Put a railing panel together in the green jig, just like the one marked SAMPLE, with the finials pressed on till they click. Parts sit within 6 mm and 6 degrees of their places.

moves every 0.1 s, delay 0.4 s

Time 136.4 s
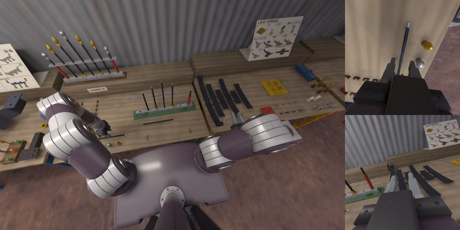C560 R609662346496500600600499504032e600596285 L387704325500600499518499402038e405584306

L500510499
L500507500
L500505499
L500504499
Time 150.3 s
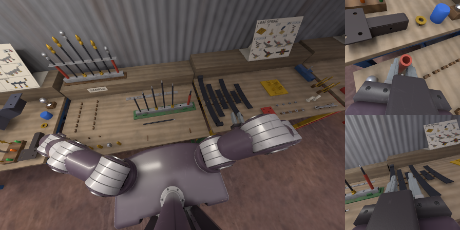C560 R609662346496500600600499504032e601596285 L293706314431567526534500594023e381620281

hold
L501498500
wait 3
L501493500
L501488500
L501485499
L501483499
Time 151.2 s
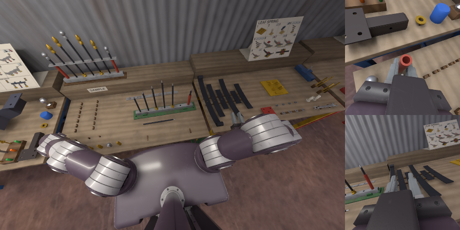C560 R609662346496500600600499504032e601596285 L294706315431567526535500594023e381620281

L500478500
L502472501
L514467506500502500500
L529467513501504500500
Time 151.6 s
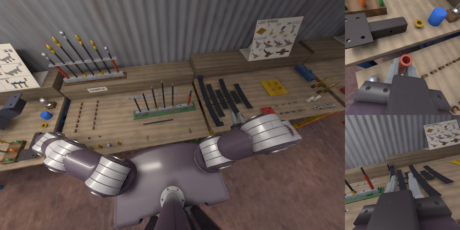C560 R609662346496500600600499504032e601596285 L294702315431567526535500594023e381616281

L542469520501507500500
L552473525501509499500
L557476526500509499500
L558477527500510500500
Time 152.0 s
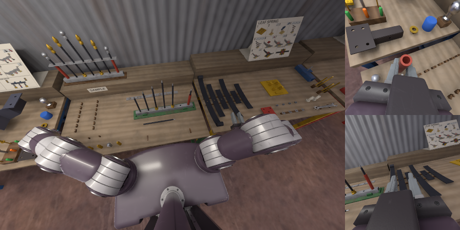C560 R609662346496499600600499504032e601596285 L298690316431567527536499593023e382603282

L558477528500511500500
L558477528500511499500
L559477528500512499500
L559477527500513500500
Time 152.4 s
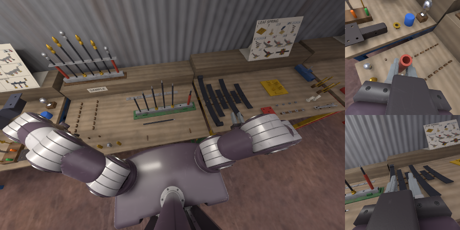C560 R609662346496500600600499504032e601596285 L316680325434567535545499589023e389584286

L558477527500513500500
L559477528500513500500
L559477527500514499500
L559476527500515499500
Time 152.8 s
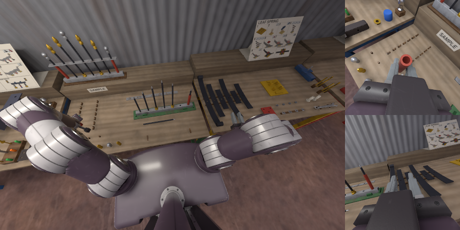C560 R609662346496500600600499504032e601596285 L343669338441567545560499580023e401570291

L560476527500515500500
L560477527500516500500
L559477527500516500500
L559477527500516499500
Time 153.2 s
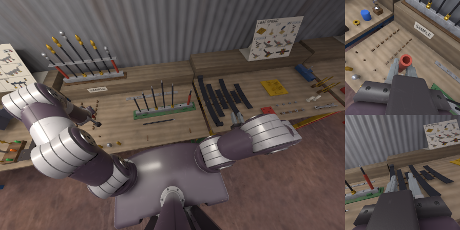C560 R609662346496500600600499504032e601596285 L368659349451567555574499567023e415560294

L560476527500516499500
L560476526500516500500
L560476526501516500500
L559477526501516500500
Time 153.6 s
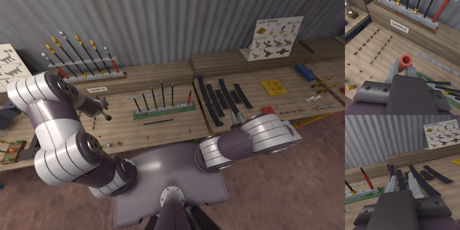C560 R609663346496500600600499504032e600596285 L393650360463567564587500549023e428551294

L554483523500515499500
L547492520500512499500
L531504513500508500500
L515512506501505500500
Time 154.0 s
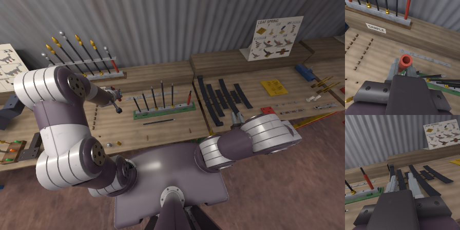C560 R609663346496500600600499504032e600596285 L418640371478567571596500529023e440545292

L505510502
L501504499
hold
hold
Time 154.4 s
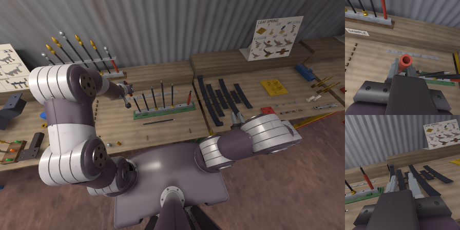C560 R608663346496500600600499504032e600596285 L433638378488568573599500516023e446544294

hold
hold
L498499499
hold
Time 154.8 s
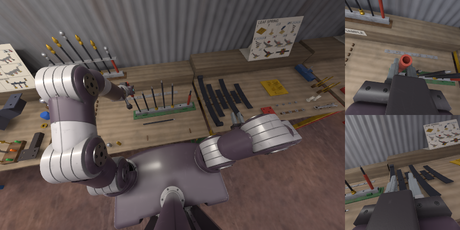C560 R609663346496500600600499504032e600596285 L435641379490567573599500514023e446546296

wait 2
L500504498499500500500
L501509498498500499500
L501512499
L500514499
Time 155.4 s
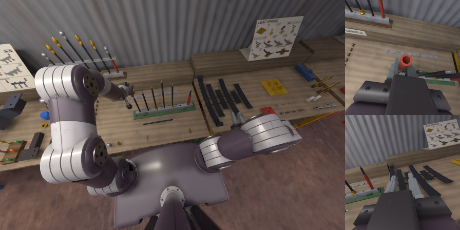C560 R609663346496500600600499504032e600596285 L435641379490567573599500514023e446546296

L499518499
L499524498
L499533498
L499541499
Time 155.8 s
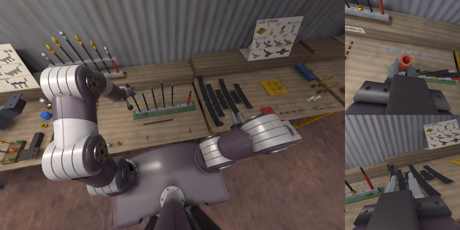C560 R609663346496500600600499504032e600596285 L435645379490569572599499514023e446548298

L499545499
L499546498
L499546498
L500545497
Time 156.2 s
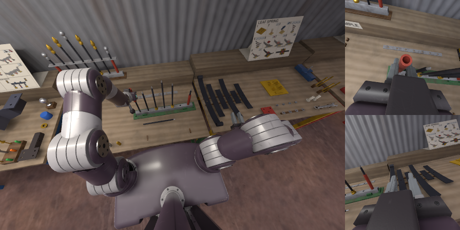C560 R609663346496500600600499504032e600596285 L435658379490569572599499514023e445555304

L500539497
L500531497
L499522498
L499515498
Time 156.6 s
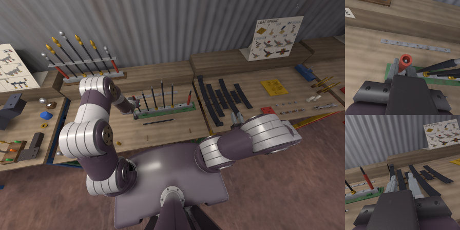C560 R609663346496500600600499504032e600596285 L435678379490569572599499514023e444570314

L499510499
L500508498
hold
hold
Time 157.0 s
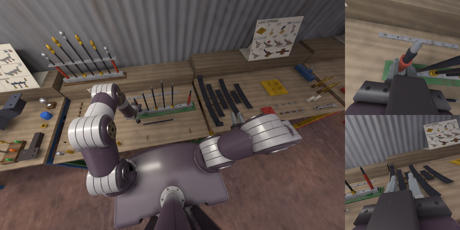C560 R609663346496500600600499504032e600596285 L435690378490569572599499514023e443583318

L499500499
hold
L499500499500500500515
hold
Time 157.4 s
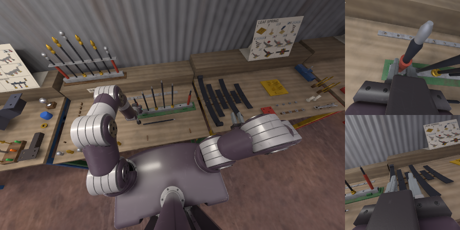C560 R609663346496500600600499504032e600596285 L435693378490568572599499514023e443587319

hold
hold
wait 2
R496501499495503507500 L500491490
R493503499490505514500 L499482481500499500500
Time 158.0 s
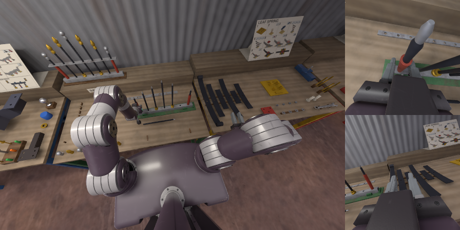C560 R609663346496500600600499504032e600596285 L435694378490569572599500514038e443587320

R491503499488506516500 L494475472500498500500
R491504499488506516500 L486473469501496500500
R491504499487507517500 L473478473502492500500
R490505499486508518500 L459485480503489501500
R487506499484511521500 L447489482504486501500
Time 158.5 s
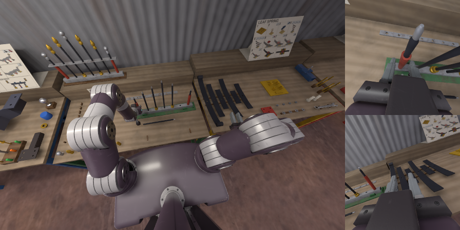C560 R607664346500509600599512499032e599592285 L435689373490569572599500515038e443583318

R485507499482513524500 L440489481504485501500
R483508498480515525500 L437488480504484502500
R482508497480517524500 L436488479504483502500
R481508497479519522500 L439488479504484502500
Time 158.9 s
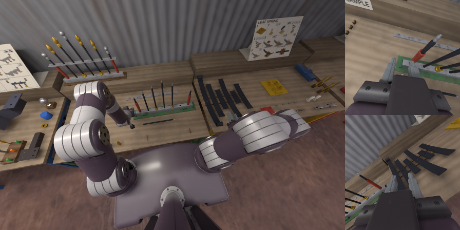C560 R603666347507529596592536483032e596583288 L422680363480566573596500526038e437574312

R480508497479521520500 L443488481504485503500
R478509497479524516500 L454490484503488503500
R476509497481527512500 L468493488502491502500
R474507497487528512500e473491514 L483496494e491499500
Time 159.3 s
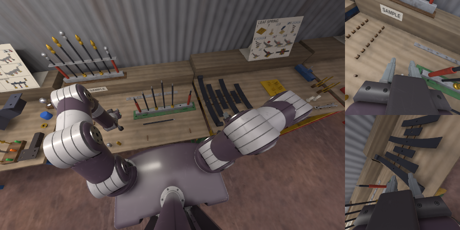C560 R597670346512558581567556450032e588570296 L397676355463561570588499547038e425572305

R473506498494529515500e467494515
R474506500498529518500e477498513 L499500498e499500501
R473507501501529521500e490499506 Le500501500
R474506501502528522500e488500508 Le500500499
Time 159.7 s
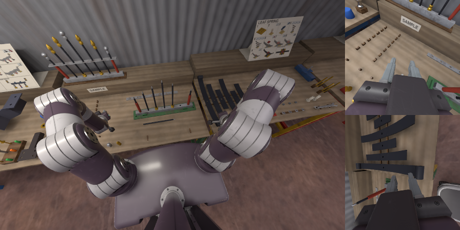C560 R587674345521581555529549418032e573560306 L380672350452558566580499560038e417571300

R472506501502528521500 L501499499
R466507502500526520500
R459508503497521518500
R449510504492503512500 L500499499
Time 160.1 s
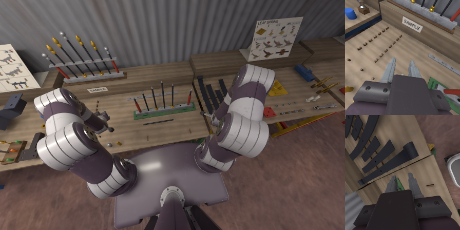C560 R575678345518588545478548415032e562559311 L380673350451558566580499560038e416572301

R440512505489485506503
R436514505488476502500
R437513506489475500500
R437512506490476500500
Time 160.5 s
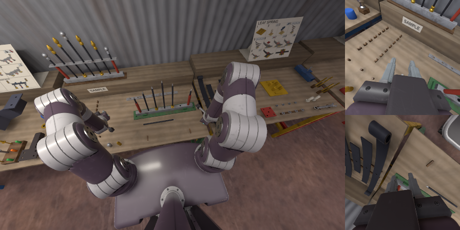C560 R559681346508592537440535428032e555559316 L380673350451558566580499560038e416572301

R437512507491477499500
R437512508492478499500
R436512509493480498500
R434512510494481498500
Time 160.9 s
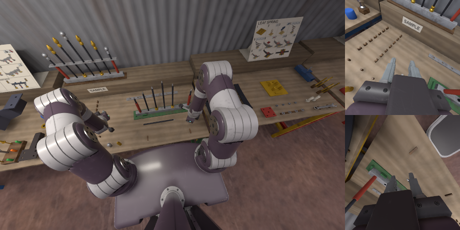C560 R533687349498598521466519408035e539563322 L380673349451558566580499560038e416572300

R436512511495483498500
R439511511496485499500
R444510511497487499500
R456508509498490500500
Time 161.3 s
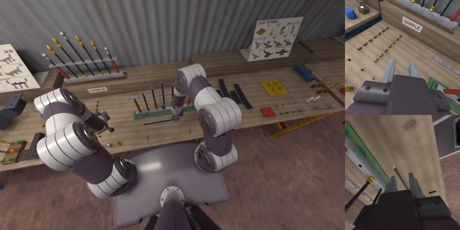C560 R510692351497600509491509401035e521569326 L380673349451558566580499560038e416572300

R470506507499493500500
R485503505
R496501503500498501500
hold
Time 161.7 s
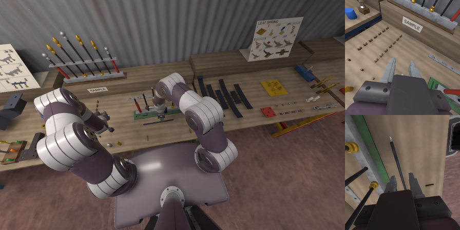C560 R484697355500600501512501401035e505580326 L380673349451558566580499560038e417572300

hold
hold
hold
R502499500 L502499499
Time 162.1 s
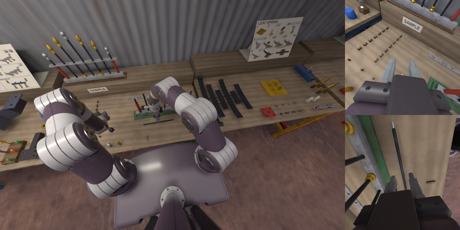C560 R475699357500600500518500402035e501585326 L380673349451558566580499560038e417572300

R503499500 L503498499
hold
hold
R501499500
hold
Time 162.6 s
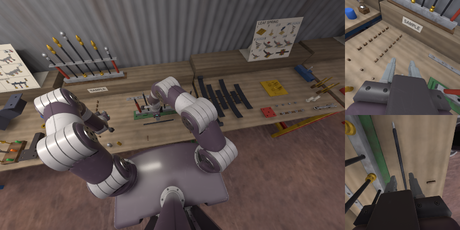C560 R475699358500600500519500402035e501585326 L380673349451558566580499560038e417572300

R501507500
R501522500
R501532500
R500533501
R500529501 L501499500
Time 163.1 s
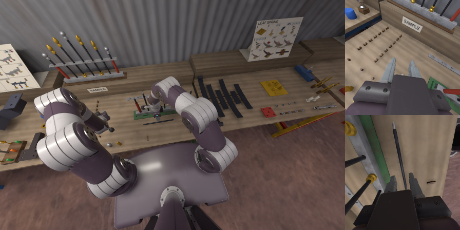C560 R476699358500600500519500402035e501585326 L380673349451558566580499560038e417572300

R501523500
R501517500
R501512499
R501509499
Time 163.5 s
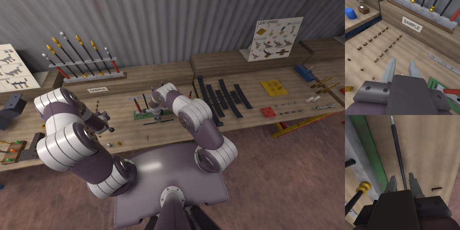C560 R475712358500600499519499402035e500595328 L380673349451558566580499560038e417572300

R501506499
R501505500
R501504500
R500502500
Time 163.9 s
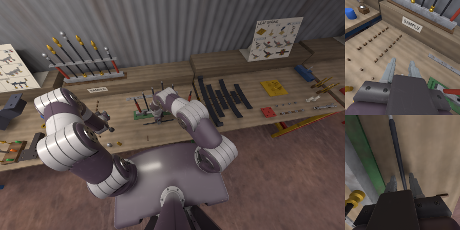C560 R475719358500600499519499402035e499603329 L380673349451558566580499560038e417572300

R500500499
hold
hold
hold
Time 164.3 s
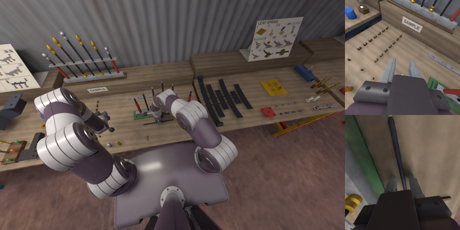C560 R476722358500600500519500402035e499606329 L380673349451558566580499560038e417572300

hold
hold
hold
R501499499
hold
hold
R501499499500500500465
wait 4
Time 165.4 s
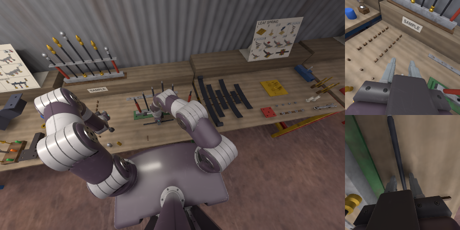C560 R475722358500600500519500402035e499606329 L380673349451558566580499560038e417572300

hold
R501486500
R502473501502501501500
R508465504507503506500
R516464506514504511500
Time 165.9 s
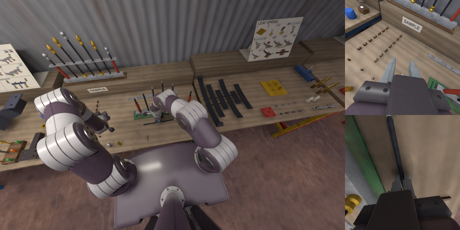C560 R475722358500600500519500402012e499606329 L380673349451558566580499560038e417572300

R525466509521506515500
R530469511525508517500
R532471512527509518500
R531474513527507515500e522493501 Le500500499
